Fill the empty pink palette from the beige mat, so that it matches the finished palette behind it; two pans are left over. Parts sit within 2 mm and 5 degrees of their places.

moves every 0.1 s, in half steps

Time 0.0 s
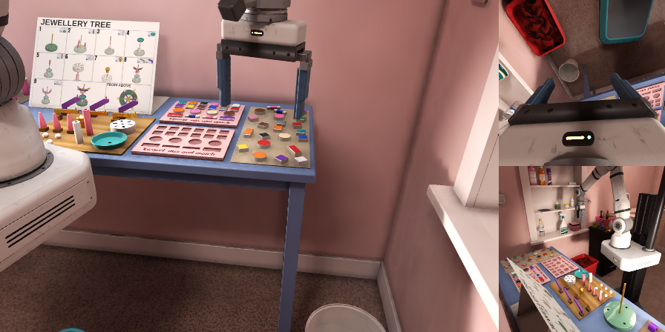C528 R505555389501600500409501541110e425449394

hold
B500500498
B500500492
B500500483
B500500471
B500500460
R500500497 B500500448
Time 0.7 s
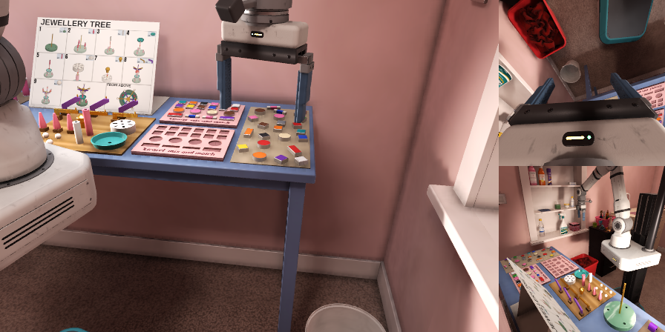C528 R505555385501600500411501545110e425449392

B500500438
B500500428
B501500418
R501500499 B501500408
B501500398
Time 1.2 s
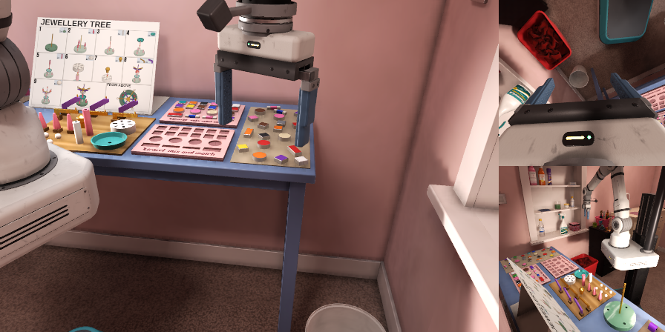C528 R504555365501600500419501559110e426449386

B500500390
R499500499500502500500 B501500384
B500500381
B501500376
B501499372
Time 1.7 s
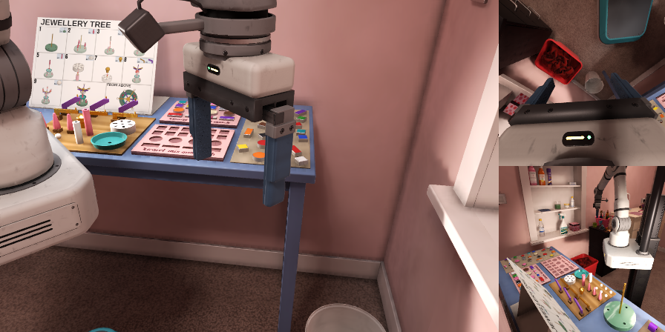C528 R494555334501600500439501580110e426449375

B501500372
B499501370
B500500369
B502498370
B499502378
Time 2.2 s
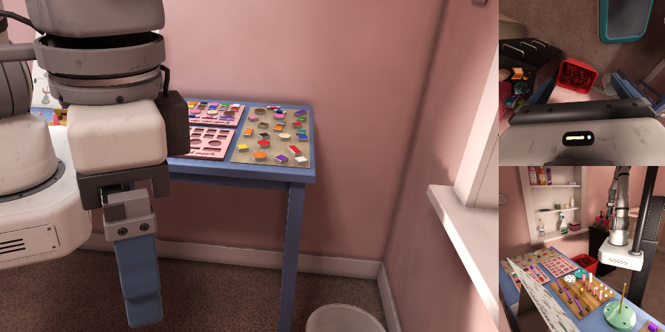C528 R475556302500600500468500595110e423449363

B498502384
B502496394
B501500403
B499503411
B501499418
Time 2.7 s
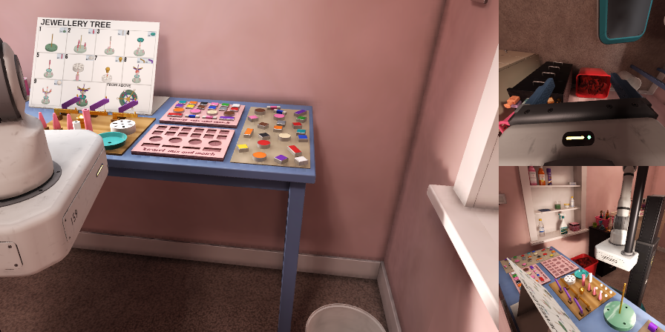C528 R446555282501600499496501600110e415449355

B500500422
R503502500 B497503431
R493492510 B499500440
B500499449
B500501460
